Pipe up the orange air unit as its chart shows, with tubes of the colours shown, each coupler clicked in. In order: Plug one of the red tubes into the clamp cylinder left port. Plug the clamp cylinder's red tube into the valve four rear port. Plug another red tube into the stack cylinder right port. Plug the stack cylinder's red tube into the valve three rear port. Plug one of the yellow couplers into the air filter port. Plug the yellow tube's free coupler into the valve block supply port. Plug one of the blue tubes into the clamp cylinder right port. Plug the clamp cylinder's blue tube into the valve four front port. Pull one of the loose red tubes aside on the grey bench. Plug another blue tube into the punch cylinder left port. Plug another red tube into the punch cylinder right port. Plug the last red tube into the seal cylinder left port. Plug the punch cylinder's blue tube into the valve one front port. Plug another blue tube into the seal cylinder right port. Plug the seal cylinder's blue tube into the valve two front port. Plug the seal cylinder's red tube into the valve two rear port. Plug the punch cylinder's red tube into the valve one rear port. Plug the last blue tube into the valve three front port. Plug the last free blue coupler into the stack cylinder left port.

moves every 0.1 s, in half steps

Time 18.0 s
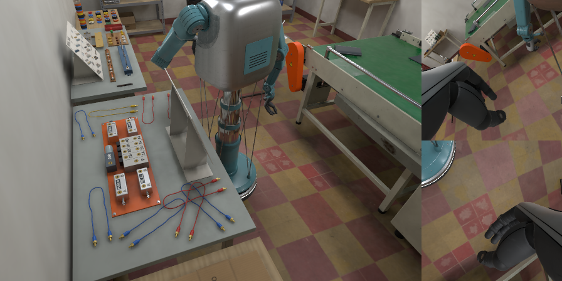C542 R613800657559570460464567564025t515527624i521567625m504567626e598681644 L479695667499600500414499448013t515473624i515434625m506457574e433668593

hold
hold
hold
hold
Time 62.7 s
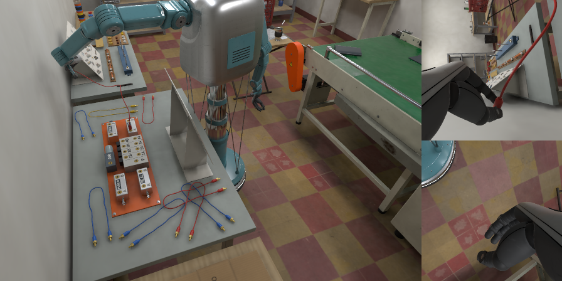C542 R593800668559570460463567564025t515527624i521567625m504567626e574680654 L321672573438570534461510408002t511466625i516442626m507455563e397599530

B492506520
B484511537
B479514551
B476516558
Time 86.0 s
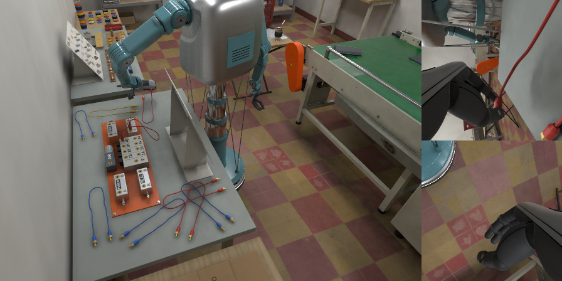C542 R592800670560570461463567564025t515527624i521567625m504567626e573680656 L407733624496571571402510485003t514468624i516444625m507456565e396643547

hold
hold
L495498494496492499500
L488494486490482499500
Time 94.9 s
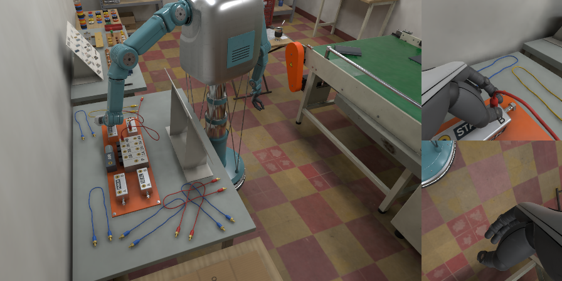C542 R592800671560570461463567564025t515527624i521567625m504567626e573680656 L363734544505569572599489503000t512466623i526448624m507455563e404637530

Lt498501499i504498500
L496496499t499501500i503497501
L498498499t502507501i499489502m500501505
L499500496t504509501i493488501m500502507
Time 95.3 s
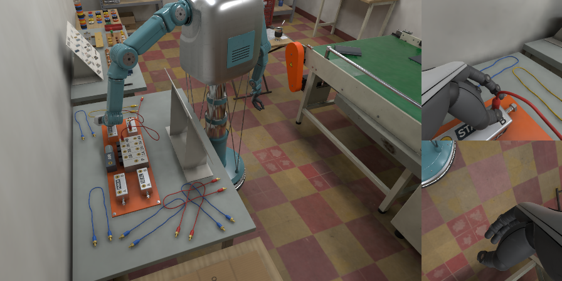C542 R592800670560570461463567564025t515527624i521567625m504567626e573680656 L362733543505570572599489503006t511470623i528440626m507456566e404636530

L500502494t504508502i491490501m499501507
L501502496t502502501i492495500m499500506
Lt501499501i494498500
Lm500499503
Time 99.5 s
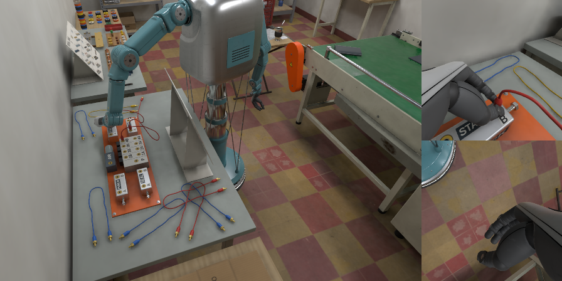C542 R592800670560570461463567564025t515527624i521567625m504567626e573680656 L362735543505570572599490504002t516466624i516442626m506456563e405638530

Lt500502500i500499500
Li499499499
L500498500t500505499i499495499m500500502
L499490491t500506500i499492499m500500505
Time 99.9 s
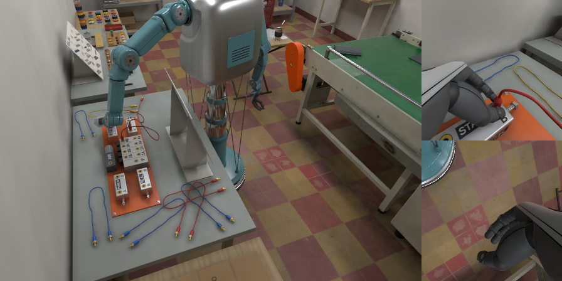C542 R592800670560570461463567564025t515527624i521567625m504567626e573680656 L362735543505569572599489503006t516469624i516439625m506456564e405638530

L498478480t499505500m500500504
L497462468i499497500m500502504
L497450461m500502504
L500442473
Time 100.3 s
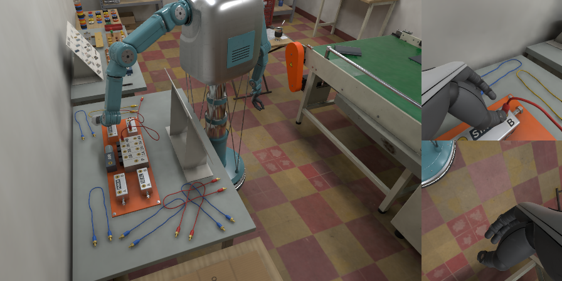C542 R592800670560570461463567564025t515527624i521567625m504567626e573680656 L362728537505570572599489504013t515473624i515433625m507458570e404632529

L501436490m500500502
L506422500m500499502
L514408502
L524402503
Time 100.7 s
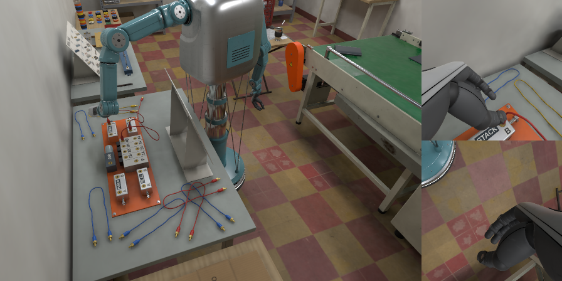C542 R592800670560570461463567564025t515527624i521567625m504567626e573680656 L363712536504570571599490504013t515474624i515432625m507458573e398616530

L536408505m500499501
L556420509
L570436509m500499501
L565462507
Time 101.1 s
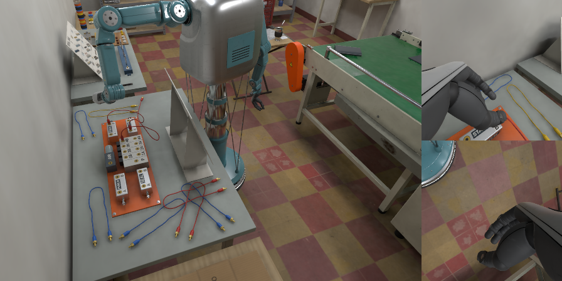C542 R592800670560570461463567564025t515527624i521567625m504567626e573680656 L374695537504570571599490504014t515474624i515433625m507457573e393600537

L550484507
L528496504
L510500501
hold
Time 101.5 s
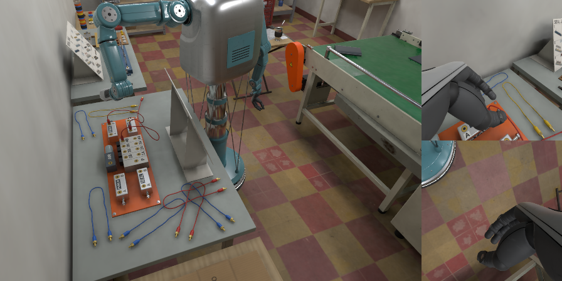C542 R592800670560570461463567564025t515527624i521567625m504567626e573680656 L381692538505570572599490504014t515474624i515433625m507457574e393599537

hold
hold
B496502500
B485508501
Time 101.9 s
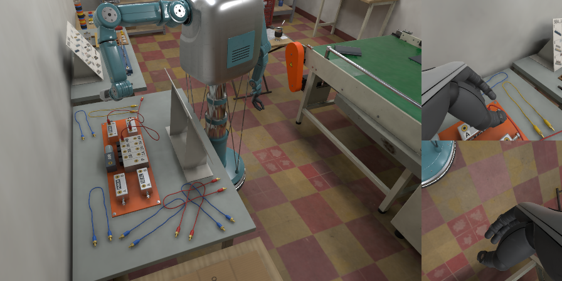C542 R592800669560570460463568564025t515527624i521567625m504567626e573680655 L381692537505570572599489504014t515474624i515433625m507457574e393599536

B472516501
B463520501
B464520501
B474514500
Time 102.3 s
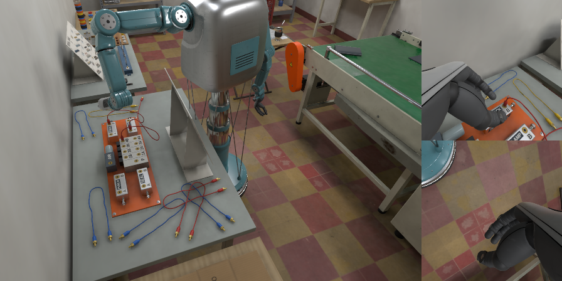C542 R595800652560570461463567564025t515527624i521567625m504567626e576680640 L384693519505569572599490504014t515474624i515433625m507457574e396599520

B489506500
hold
hold
hold
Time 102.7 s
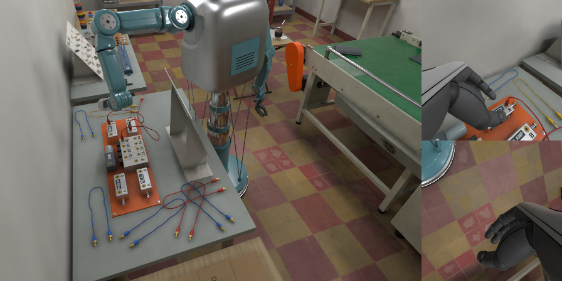C542 R595800652560570461463567564025t515527624i521567625m504567626e576680637 L384692519505570572599489504014t515474624i515433625m507457574e397599517

hold
hold
hold
hold
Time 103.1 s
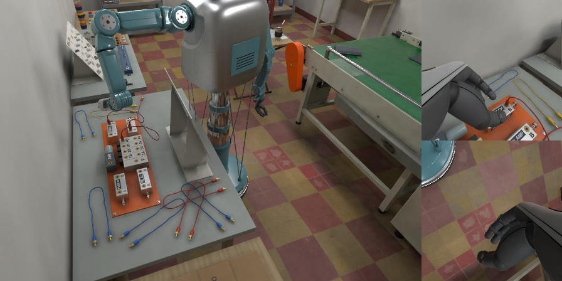C542 R595800652560570461463567564025t515527624i521567625m504567626e576680637 L384692518505570572599489504014t515474624i515433625m507457574e397599517

hold
hold
Le504498495
Le510490488
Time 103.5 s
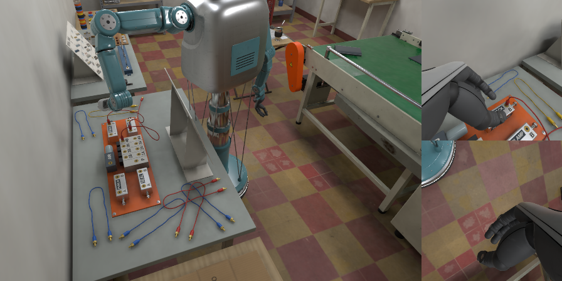C542 R595800651560570461463567564025t515527624i521567625m504567626e576680637 L384692518505569572599489504014t515474624i515433625m507457574e397599517

Le514490483
Le513490485
Le513490485
Le515488484
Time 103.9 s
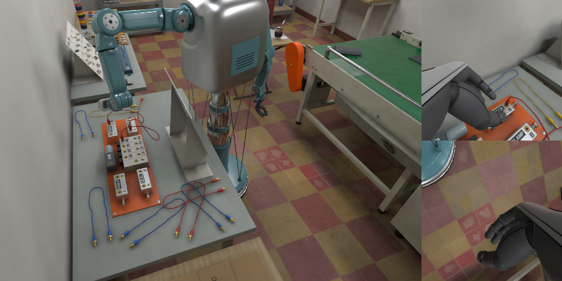C542 R595800651560570461463567564025t515527624i521567625m504567626e576680637 L384692518505569572599489504014t515474624i515433625m507457574e399597514

Le515488484
Le515490484
Le518490483
Le521490479
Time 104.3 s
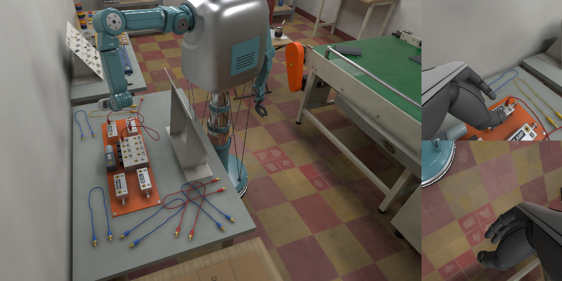C542 R595800651560570461463567564025t515527624i521567625m504567626e576680637 L384693518505569572599489504014t515474624i515433625m507457574e403595510

Le520490481
Le520490481
Le523492480
Le523492480
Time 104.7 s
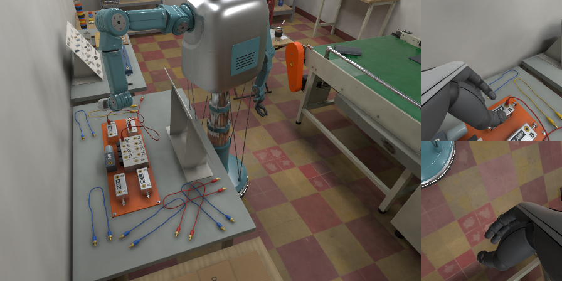C542 R595800651560570461463567564025t515527624i521567625m504567626e576680637 L384693518505569572599490504014t515474624i515433625m507457574e407593506

hold
hold
hold
hold
L502502526501500503500
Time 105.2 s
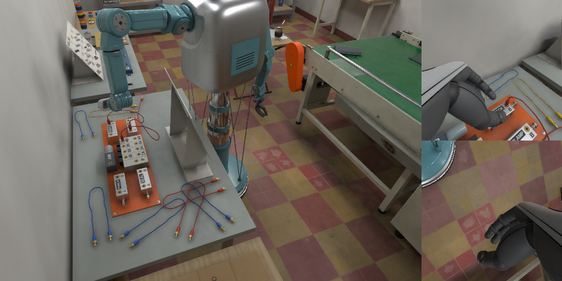C542 R595800651560570461463567564025t515527624i521567625m504567626e576680637 L384693519505570572599490504014t515474624i515433625m507457574e409592505

L506504554505502506500
L508514582506504508500
L507526599506504508500
L507534607506504508500
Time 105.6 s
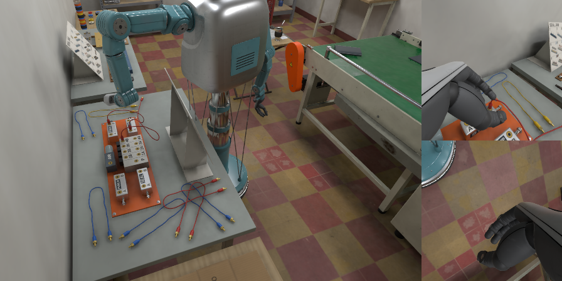C542 R595800651560570461463567564025t515527624i521567625m504567626e576680637 L386696537503567574600495501014t515474624i515433625m507457574e408595505

L509538607506504508500
L509540605505504506500
L510542604505502506500
L508544603505502506500
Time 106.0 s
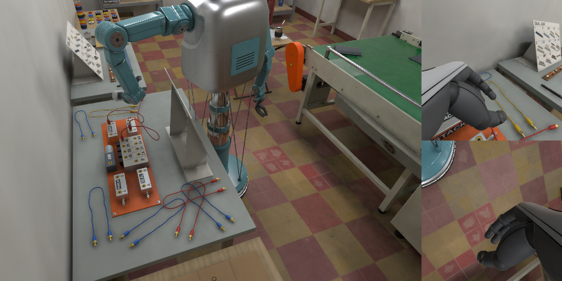C542 R595800651560570461463567564025t515527624i521567625m504567626e576680637 L388705559501564577600500499014t515474624i515433625m507457574e403606508

L506546602505502506500
L507548600505502506500
L509550601505502506500
L507552599504504508500
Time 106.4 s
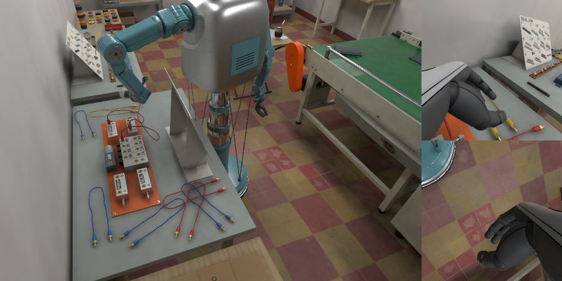C542 R595800651560570461463567564025t515527624i521567625m504567626e576680637 L389715580500561579600504497014t515474624i515433625m507457574e398622517

L507556599504504508500
L506558596505502506500e490582574
L507562592505502506500
L504568589505502506500
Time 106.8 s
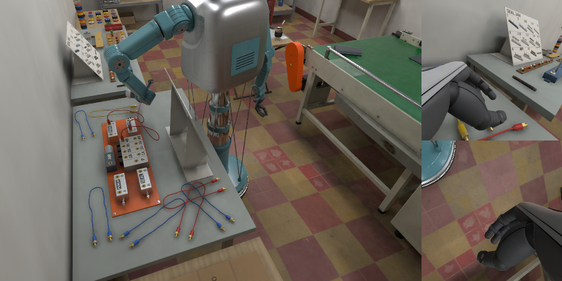C542 R595800651560570461463567564025t515527624i521567625m504567626e576680637 L390728600499558581599509495014t515474624i515433625m507457574e395640532

L504572581503502505500
L503562559
L501546536501500503500
L502526515
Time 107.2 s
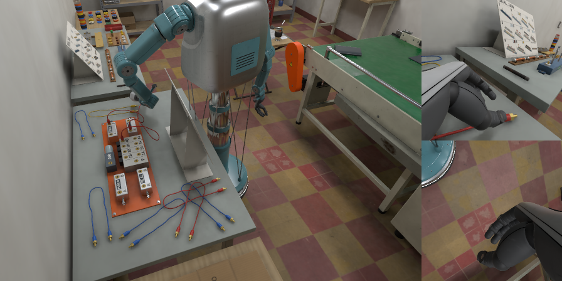C542 R595800651560570461463567564025t515527624i521567625m504567626e576680637 L391739611498556583599511494014t515474624i515433625m507457574e400653544

hold
hold
hold
L499514510
L499530523
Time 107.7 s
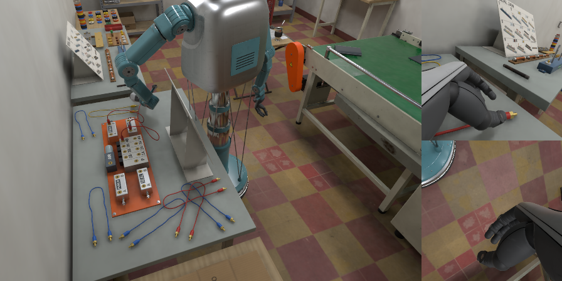C542 R595800651560570461463567564025t515527624i521567625m504567626e576680637 L391741612498557582599511494014t515474624i515433625m507457574e401655545

L500534534e513528538
L500528535
L499522523
L500516508t500498500i500501500
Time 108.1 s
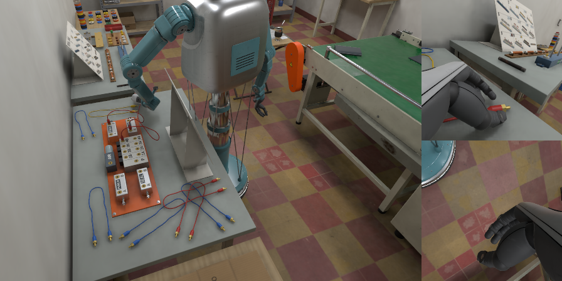C542 R595800652560570461463567564025t515527624i521567625m504567626e577681637 L391747619498556583599511494014t515474624i515433625m507457574e404660552

L500514500t500496500i500504500
L502512501
L500510500t498496500i500504500
Li501504500
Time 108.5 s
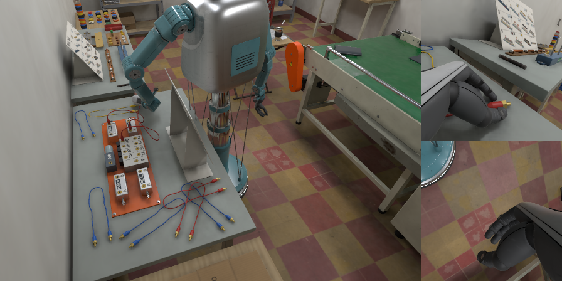C542 R595800651560570461463567564025t515527624i521567625m504567626e577680637 L391748619498556583599511494008t519469624i515436625m507457574e405662553

Lt496497500i501504500
Lt495497500i500504500
Lt495496500i500504500
Lt495496500i500504500
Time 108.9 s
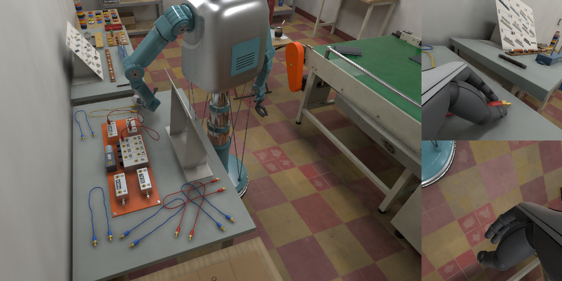C542 R595800651560570461463567564025t515527624i521567625m504567626e577680637 L391749619499556583599511494004t520467625i516440625m507457574e405662553

L498498499t495499500i500501500
L500490500t496494498i501505498
L498474499t498488496i502511496m500500497
L500458500t501487495i502512495
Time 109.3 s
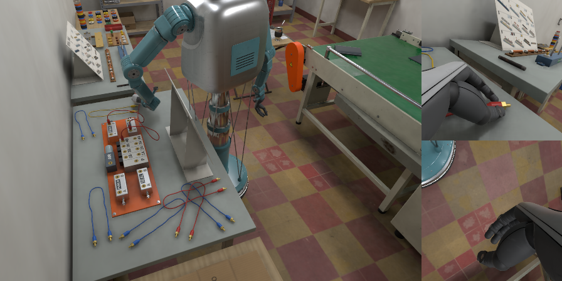C542 R595800651560570461463567564025t515527624i521567625m504567626e577681637 L391746619498557582599511494002t516466624i516442625m507456573e403660552

L500446500t501492498i501507498m500500497
L500444500t501494498i501505498m500500497e473460479
L500454500t501492498i501507498m500500497e478466485
L500466500t502494498i501505498m500500497
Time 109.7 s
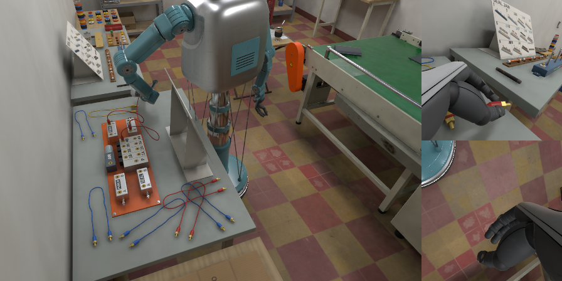C542 R595800651560570461463567564025t515527624i521567625m504567626e576680637 L391735619498557582599511495002t517466624i516442625m507456569e398652547

L500482500m500500497
Lm500500497
Lm500500497
hold
